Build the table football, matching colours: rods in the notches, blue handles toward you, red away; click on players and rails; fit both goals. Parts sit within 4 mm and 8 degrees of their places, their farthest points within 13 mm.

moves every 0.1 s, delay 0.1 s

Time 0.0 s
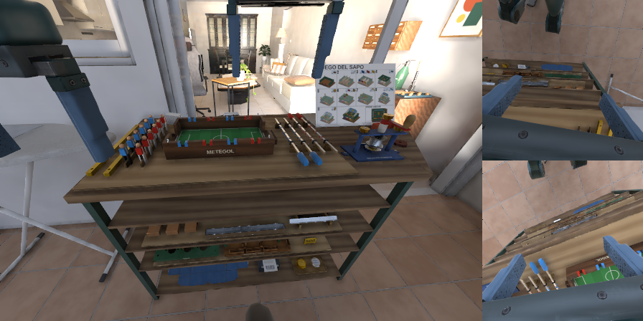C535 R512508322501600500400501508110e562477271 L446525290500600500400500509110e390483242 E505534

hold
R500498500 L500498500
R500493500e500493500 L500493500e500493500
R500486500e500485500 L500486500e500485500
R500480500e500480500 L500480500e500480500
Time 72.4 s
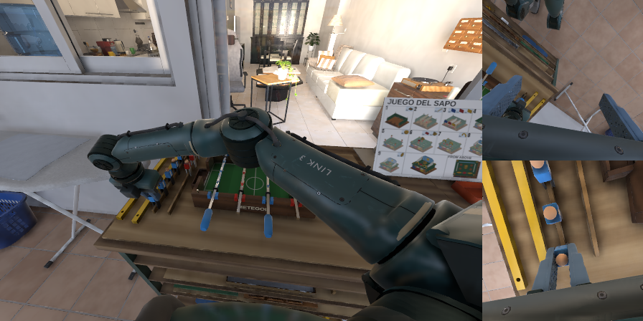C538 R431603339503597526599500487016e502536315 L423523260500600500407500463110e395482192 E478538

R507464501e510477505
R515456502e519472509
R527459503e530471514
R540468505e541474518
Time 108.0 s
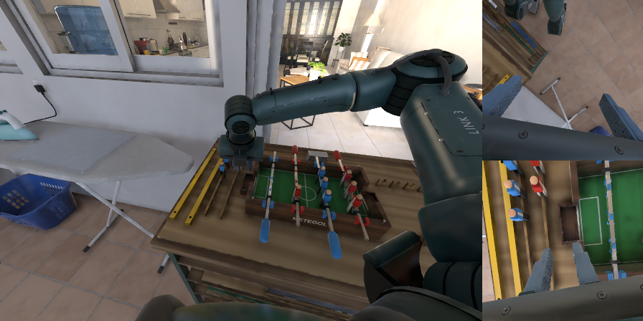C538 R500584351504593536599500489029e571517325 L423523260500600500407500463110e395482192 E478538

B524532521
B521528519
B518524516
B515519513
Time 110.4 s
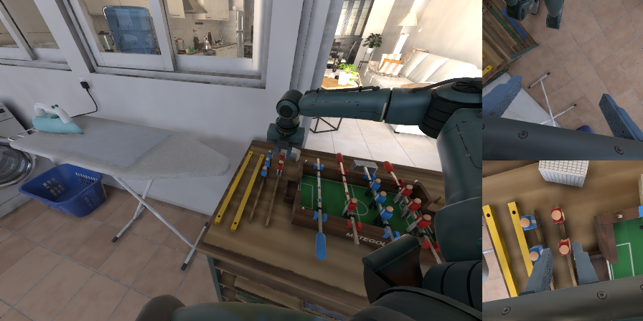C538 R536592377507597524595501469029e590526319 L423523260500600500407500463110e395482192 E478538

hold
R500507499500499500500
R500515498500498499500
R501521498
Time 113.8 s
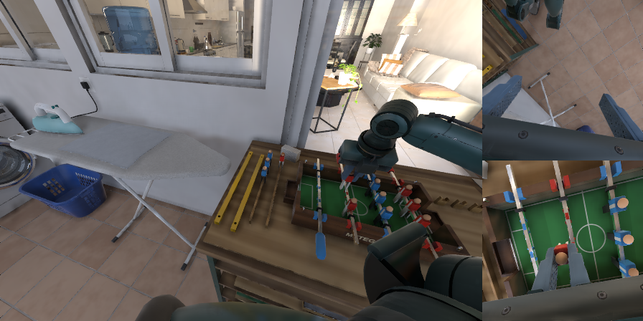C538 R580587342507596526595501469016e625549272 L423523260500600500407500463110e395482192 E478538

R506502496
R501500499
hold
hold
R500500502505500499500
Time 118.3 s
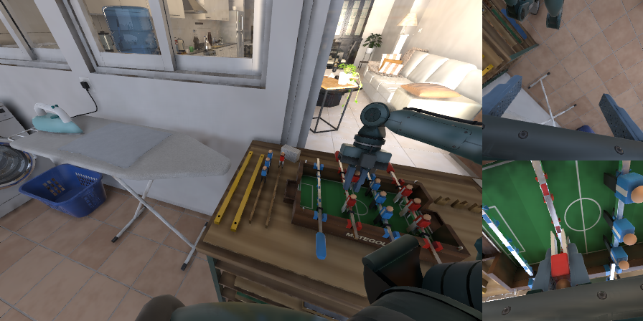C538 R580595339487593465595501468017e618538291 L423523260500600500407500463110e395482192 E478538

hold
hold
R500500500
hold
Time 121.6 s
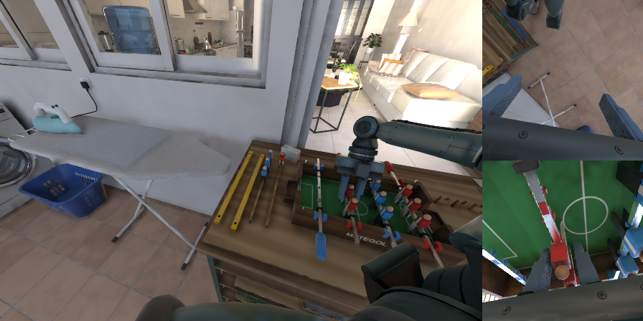C538 R580597336486591460595501469031e619539290 L423523260500600500407500463110e395482192 E478538

R492455509503500499500
R485461520506500498500
R477479531509500496500e486485522 Le500500499
R472496539513500495500e483484525
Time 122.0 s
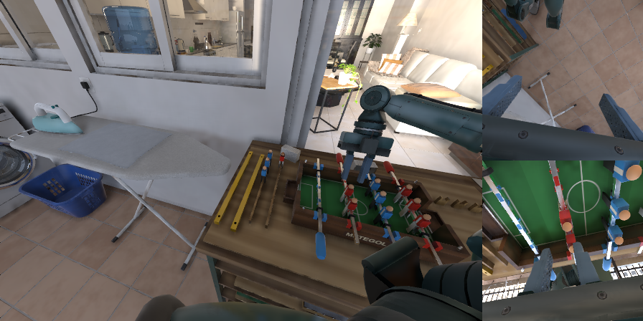C538 R575582342488593466595501469031e615535295 L423523260500600500407500463110e395482192 E478538

R470506543515500495500e481487525
R469512542515500495500e479490525
R469513542516500495500e477491525
R469512543516500495500
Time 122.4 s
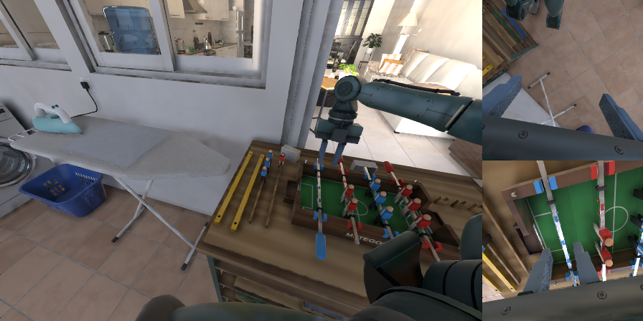C538 R562584360496599487595500469031e606530307 L423523260500600500407500463110e395482192 E478538

R469512543516500495500
R469512543516500495500
R470512541515500496500
R472511538514500496500e472499519
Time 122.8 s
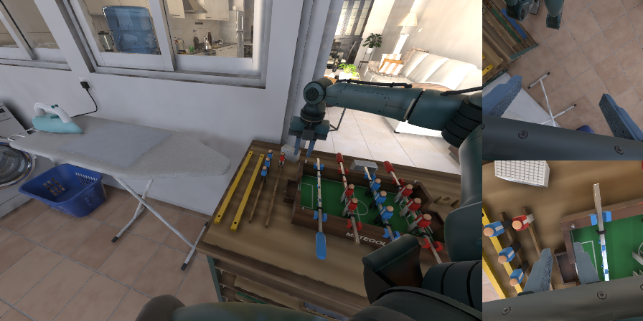C538 R548588378503599510595500469031e594528317 L423523260500600500407500463110e395482192 E478538

R478509530511500497500e476498515
R485506521508500498500
R493504511505500499500
R498502503
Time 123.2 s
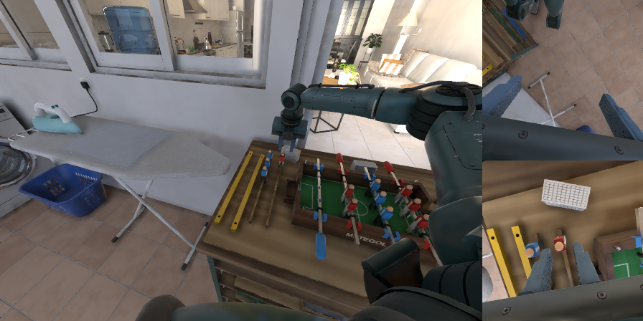C538 R540591390507597524595500468031e586528322 L423523260500600500407500463110e395482192 E478538

hold
hold
hold
hold
R500508500500499500500
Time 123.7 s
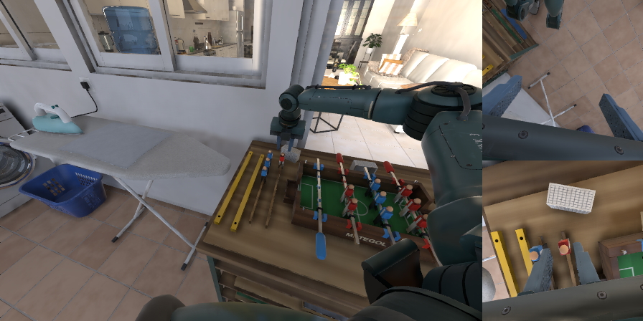C538 R540592390507597525595501469031e586528321 L423523260500600500407500463110e395482192 E478538

R500516500499498500500
R501521500
R500522500500499500500
R500519500
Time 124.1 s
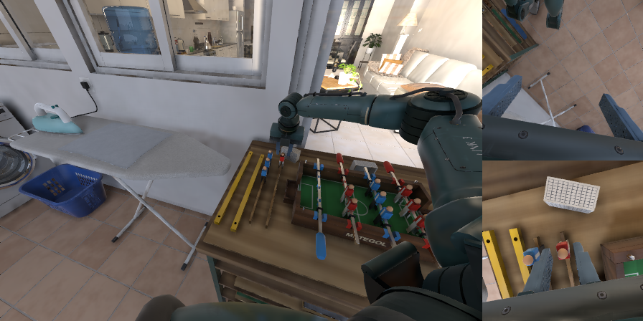C538 R540600390507597524596500470031e586532322 L423523260500600500407500463110e395482192 E478538

R500515499
R500508500
hold
hold
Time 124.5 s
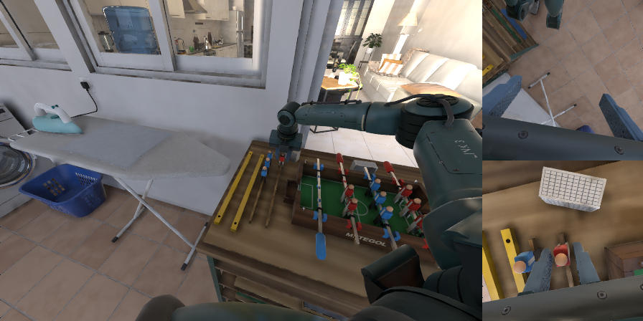C538 R540604390507597524596500471031e585533323 L423523260500600500407500463110e395482192 E478538

hold
R500500500500500500470
hold
hold
hold
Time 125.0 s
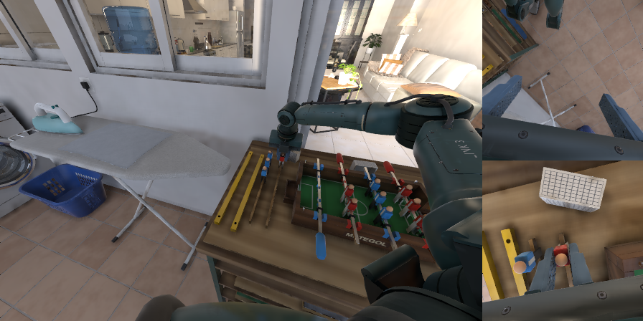C538 R540604390507597524596500471016e585533322 L423523260500600500407500463110e395482192 E478538

hold
hold
R500494500
R500483500
R503471498e505487496
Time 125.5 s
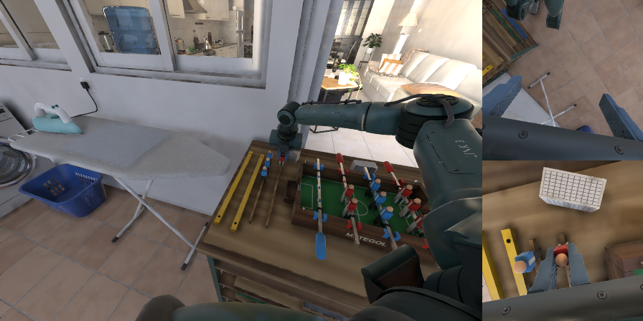C538 R540602390507597524596500471016e586532322 L423523260500600500407500463110e395482192 E478538

R508462494e511484492
R515460488e519487487
R524465481e527491481
R532476475500501500500e533495475
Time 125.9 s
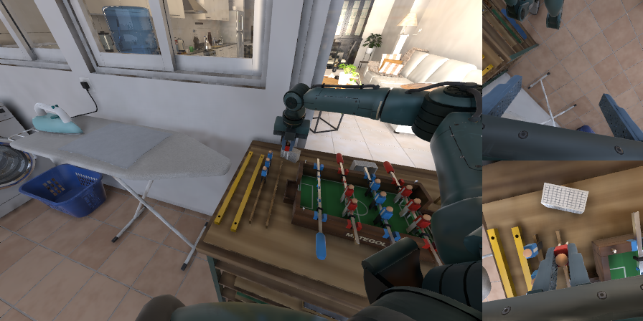C538 R545586386507597525596501471016e594527316 L423523260500600500407500463110e395482192 E478538

R537487471e536503471
R539496470
R540501469
R540503469499501499500
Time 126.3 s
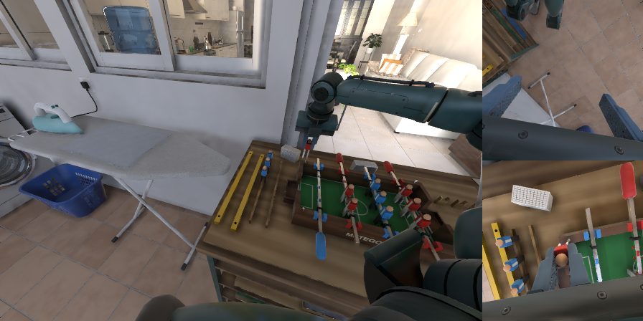C538 R561581373507597525595501470016e610530302 L423523260500600500407500463110e395482192 E478538

R539504469
R538506470
R537508471
R530510476500501500500
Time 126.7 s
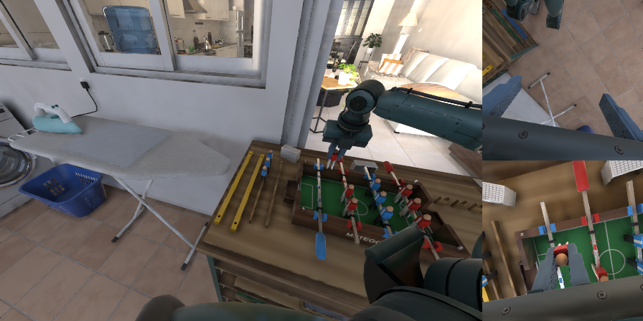C538 R580584359508597524595500469016e621539286 L423523260500600500407500463110e395482192 E478538

R520511484
R511509492
R504505497
hold
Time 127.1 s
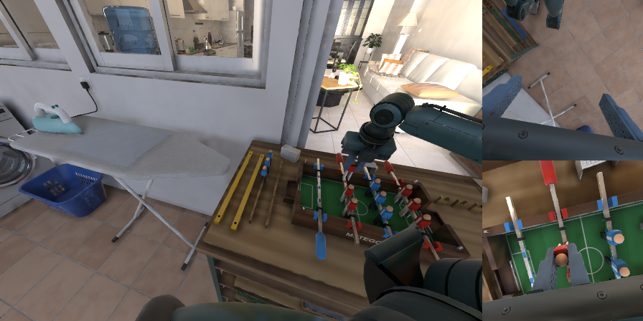C538 R586588354508597525595500468016e623543279 L423523260500600500407500463110e395482192 E478538

hold
hold
R501501501
R501504501
R501512500500499500500
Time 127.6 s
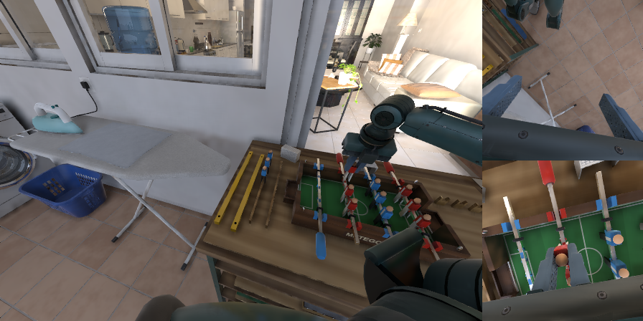C538 R586588354508597524595500468016e623543279 L423523260500600500407500463110e395482192 E478538

R500519500
R500521500
R500520500
R500517500
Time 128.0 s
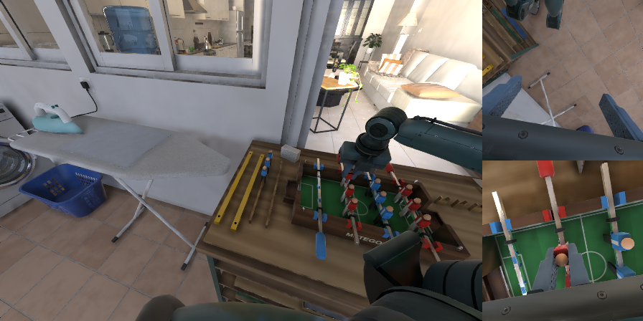C538 R586598354508597524595500469016e623543278 L423523260500600500407500463110e395482192 E478538

R500515500
R500513500
R500515500
R500516499
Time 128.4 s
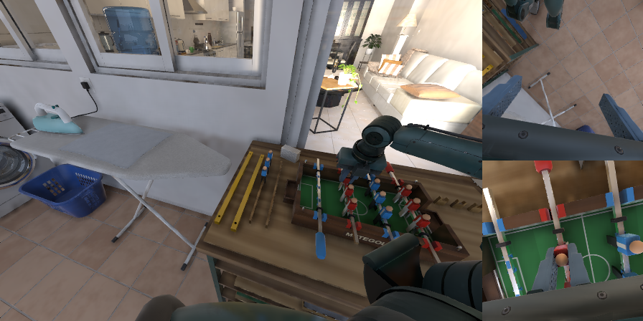C538 R586600355508596525595500469016e624543280 L423523260500600500407500463110e395482193 E478538

R500515499
R500508499
R499502498
R499501498
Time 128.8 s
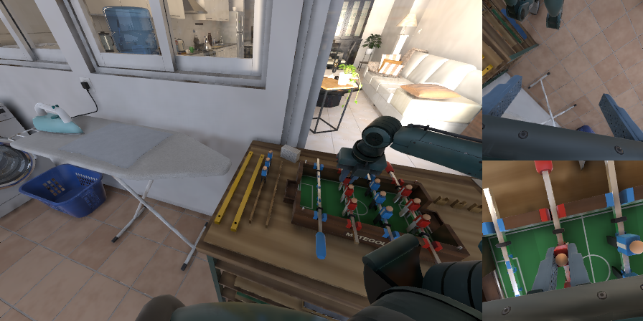C538 R586600354508596525595500469016e623543278 L423523260500600500407500463110e395482192 E478538

hold
hold
hold
R500501500499500500514
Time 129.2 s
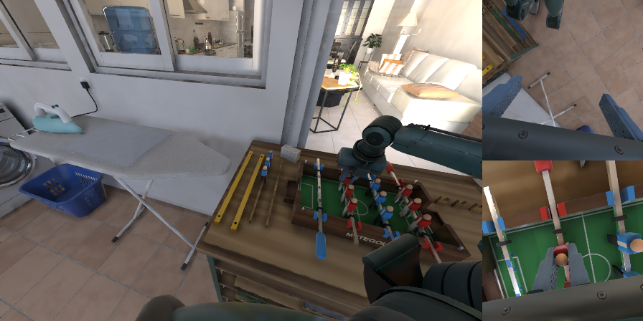C538 R585600354508597525595500469016e624543278 L423523260500600500407500463110e395482192 E478538

hold
hold
hold
R500497500
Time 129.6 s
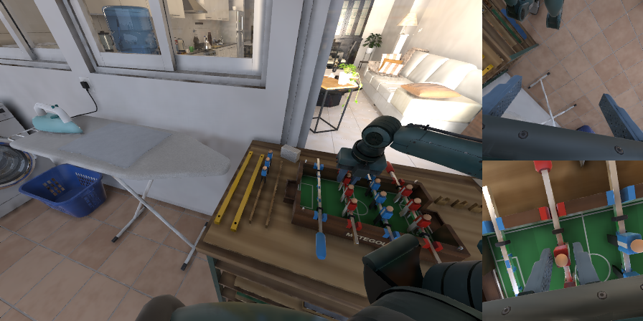C538 R585600354508597524595500469030e623543278 L423523260500600500407500463110e395482192 E478538

R500486500e500503498
R498473500e500503500
R492461502
R484457504
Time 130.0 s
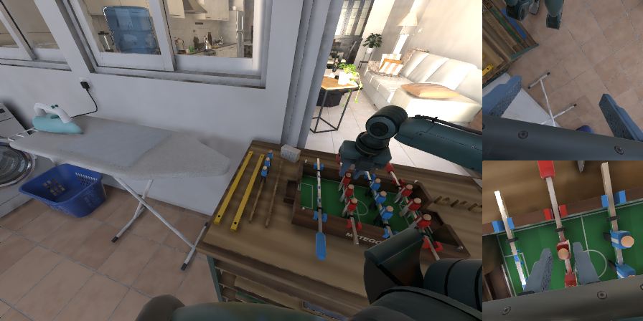C538 R584589354508597524595500469030e623543279 L423523260500600500407500463110e395482192 E478538

R468470507
R454488510
R448501512
R447508512e476480538
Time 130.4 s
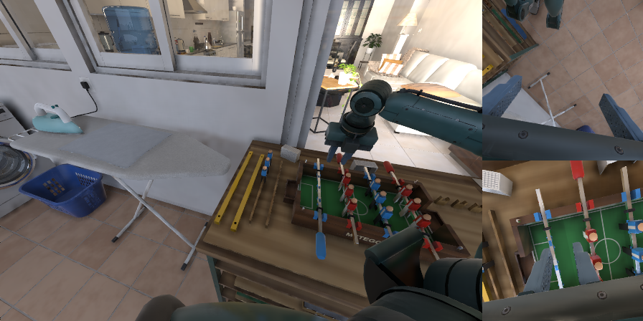C538 R567582358508597524595500469030e617535293 L423523260500600500407500463110e395482192 E478538

R447512511e471478538
R446512511e468482537
R447511512e464487536
R447511511500500501500e461491534
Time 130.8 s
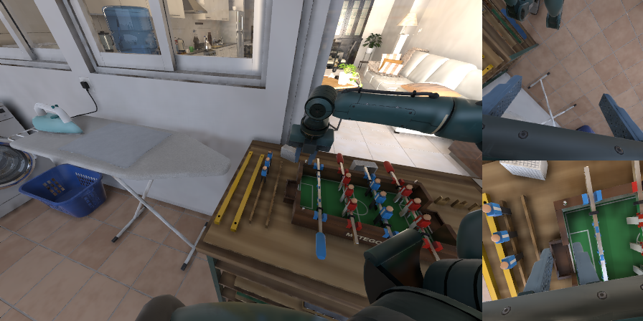C538 R544587363508597524595499469030e602528310 L423523260500600500407500463110e395482192 E478538

R448511511e458491531
R452511510
R462508508
R473505506
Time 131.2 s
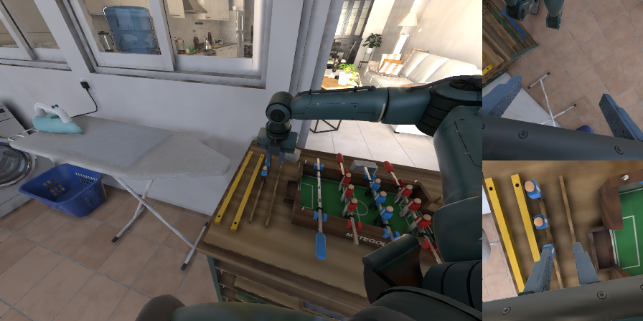C538 R523591367508597524595500469030e586525321 L423523260500600500407500463110e395482192 E478538

R486503503
hold
hold
hold
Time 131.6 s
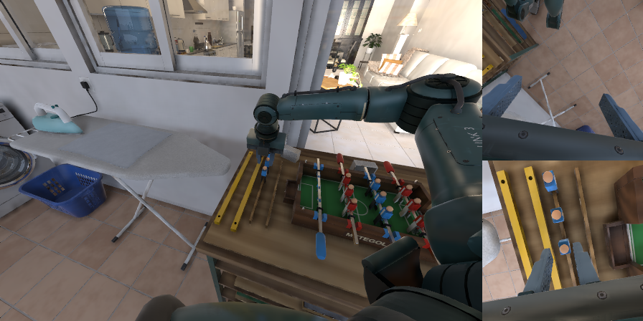C538 R520592368508597524595500469030e582525323 L423523260500600500407500463110e395482192 E478538

hold
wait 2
R501499500
hold
hold
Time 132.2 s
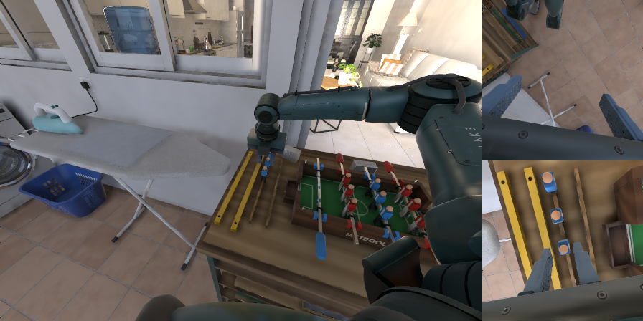C538 R520591368508597524595500469030e582525323 L423523260500600500407500463110e395482192 E478538

hold
R500508500
R500517500
R500522500
R500523500
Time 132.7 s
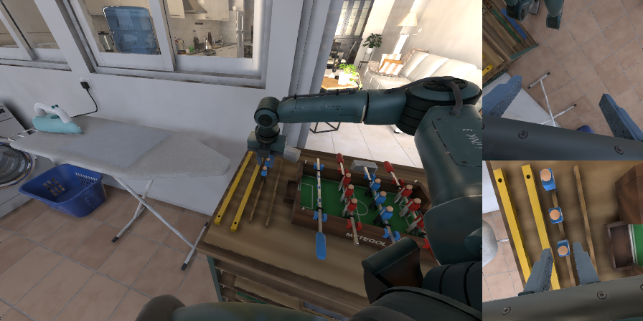C538 R520596368508597524595500469030e582528323 L423523260500600500407500463110e395482192 E478538

R500520500
R500514500
R500508500
hold
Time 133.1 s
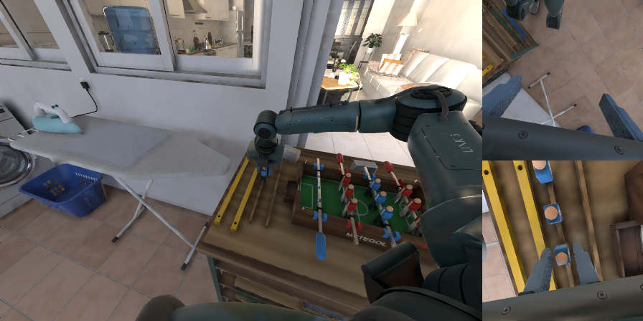C538 R520604368508597524595500469030e581531324 L423523260500600500407500463110e395482192 E478538

hold
hold
R500500500500500500470
hold
hold
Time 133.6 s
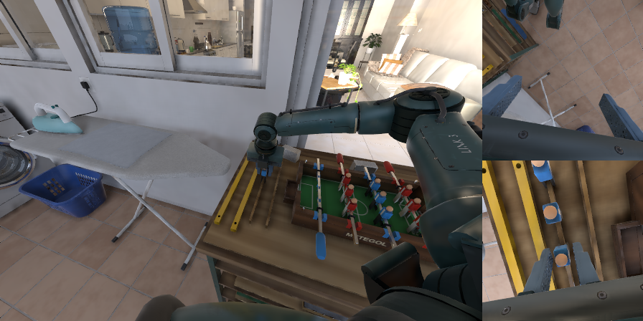C538 R520604368508597524595500469022e581531324 L423523260500600500407500463110e395482192 E478538

hold
hold
hold
R500494500
R500483500e501489498
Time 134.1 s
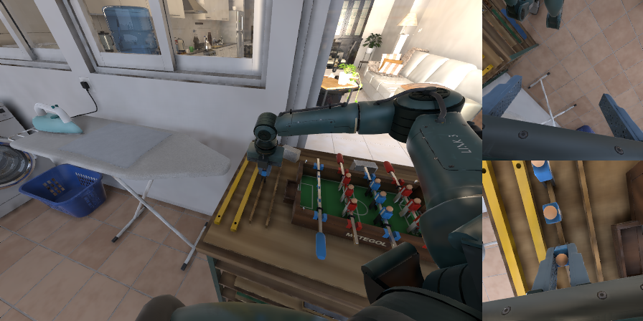C538 R520604368508597524595500469016e581530324 L423523260500600500407500463110e395482192 E478538

R503471497
R508463492
R518466484
R529477474
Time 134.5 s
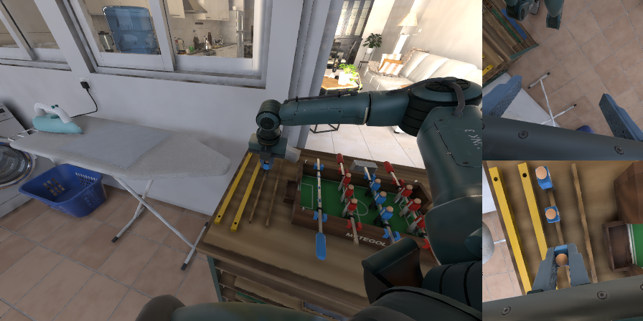C538 R522591366507597525595501469016e588525320 L423523260500600500407500463110e395482192 E478538

R536488468
R538494466
R538495466
R538496465
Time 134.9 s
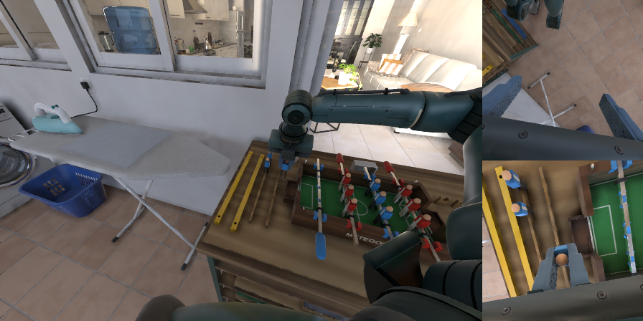C538 R538586352507597525595501469016e605528307 L423523260500600500407500463110e395482192 E478538

R538497466
R537498468
R530503473
R519510482
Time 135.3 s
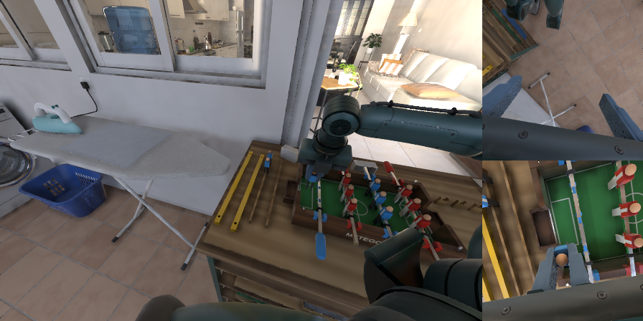C538 R554585338507597525595501469016e618537290 L423523260500600500407500463110e395482192 E478538

R510511491
hold
R501501500
hold
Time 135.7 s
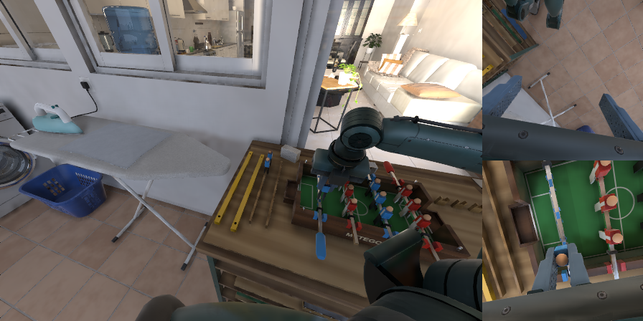C538 R557588334508597524595500469016e620539287 L423523260500600500407500463110e395482192 E478538

hold
R500501500
R501504500
R501512500
R500519500
R500522500
